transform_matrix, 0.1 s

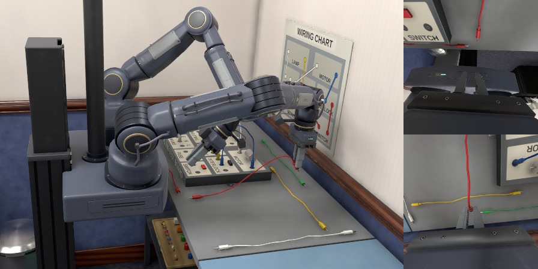R 607 -82 112, -4 0 -100, 4 100 0, 11. L 255 -50 132, -67 6 -74, -9 -100 0, 19. Base. Camera -102 -1333 750, 27 89 -37, 96 -27 6
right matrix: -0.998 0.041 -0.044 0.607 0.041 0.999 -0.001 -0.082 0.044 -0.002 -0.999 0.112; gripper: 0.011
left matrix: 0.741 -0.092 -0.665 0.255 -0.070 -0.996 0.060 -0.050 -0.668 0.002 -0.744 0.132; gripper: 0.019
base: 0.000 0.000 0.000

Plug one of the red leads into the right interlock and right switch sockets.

right matrix: -0.988 0.040 -0.148 0.605 0.040 0.999 0.007 -0.084 0.148 0.001 -0.989 0.121; gripper: 0.000
left matrix: 0.695 -0.057 -0.717 0.281 -0.040 -0.998 0.040 -0.064 -0.718 0.000 -0.696 0.126
